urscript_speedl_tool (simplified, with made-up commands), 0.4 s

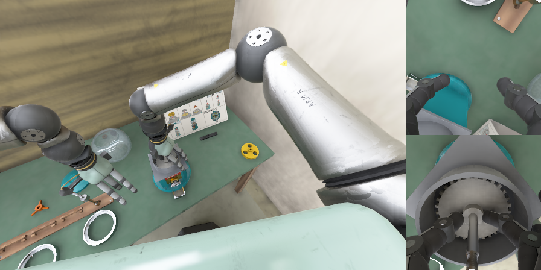R -155 568 303, -2 100 -1, 97 2 -26, 20, tips 0 -20 144, 23 80 144, 0 18 146, -23 80 144. L -330 537 198, 0 100 0, -83 0 56, 55, tips 0 38 145, 23 -103 129, 0 -35 146, -23 -102 129. Base. Camera 727, 0 80 60, 100 0 0

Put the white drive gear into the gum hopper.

right: speedl(in_tool([0.001, -0.001, -0.008, 0.00, 0.00, 0.00]), a=5)
right: rq_move(208)
right: set_thumb([0.000, -0.022, 0.008])
right: set_index([0.000, 0.002, 0.001])
right: set_middle([0.000, 0.033, 0.010])
right: set_ring([0.000, 0.001, 0.000])
left: speedl(in_tool([0.000, 0.000, 0.000, 0.00, 0.00, 0.00]), a=5)
left: rq_move(143)
left: set_thumb([0.000, 0.000, 0.000])
left: set_index([0.000, 0.000, 0.000])
left: set_middle([0.000, 0.000, 0.000])
left: set_ring([0.000, 0.000, 0.000])
set_base([0.000, 0.000, 0.000])
